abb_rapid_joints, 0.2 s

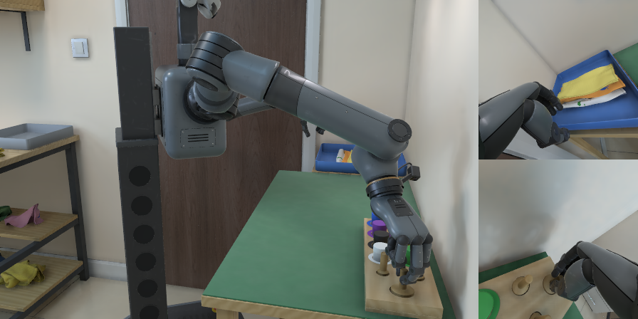R joints 72 126 -104 95 -111 58 -93, 312 -700 821, -3 -2 -100, -1 -100 2, 7, tips 17 34 123, 24 55 124, 6 59 124, -13 41 59. L joints 17 58 -20 128 32 -74 46, 571 244 876, 17 -1 -99, -99 4 -17, 37, tips 17 -20 124, 26 -73 125, 6 -73 125, -15 -73 121. Torso joints 529. Base. Camera -157 -1297 1220, 26 93 -26, 96 -27 -1
T_ROB_R: MoveAbsJ [72.4,126.3,-103.5,95.0,-111.2,57.9,-92.7], vmax, fine, tool0;
T_ROB_R: g_MoveTo 6.7;
T_ROB_R: Set_thumb [17.0,34.0,123.2];
T_ROB_R: Set_index [24.2,55.1,123.8];
T_ROB_R: Set_middle [5.6,59.3,124.2];
T_ROB_R: Set_ring [-13.4,41.5,58.9];
T_ROB_L: MoveAbsJ [17.0,58.1,-19.8,128.1,31.8,-74.4,46.4], vmax, fine, tool0;
T_ROB_L: g_MoveTo 36.6;
T_ROB_L: Set_thumb [16.8,-20.2,123.7];
T_ROB_L: Set_index [25.9,-73.2,124.8];
T_ROB_L: Set_middle [5.6,-73.5,124.7];
T_ROB_L: Set_ring [-14.9,-73.4,121.0];
Set_torso [529.3];
Set_base [0.0,0.0,0.0];

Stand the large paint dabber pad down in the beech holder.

T_ROB_R: g_MoveTo 11.6;
T_ROB_R: Set_thumb [17.0,31.0,123.2];
T_ROB_R: Set_index [24.2,58.1,123.8];
T_ROB_R: Set_middle [5.6,62.3,124.2];
T_ROB_R: Set_ring [-13.5,41.4,59.0];
T_ROB_L: g_MoveTo 36.8;
T_ROB_L: Set_thumb [16.9,-20.0,123.8];
T_ROB_L: Set_index [26.3,-73.2,124.8];
T_ROB_L: Set_middle [5.6,-73.6,124.7];
T_ROB_L: Set_ring [-15.3,-73.4,121.0];
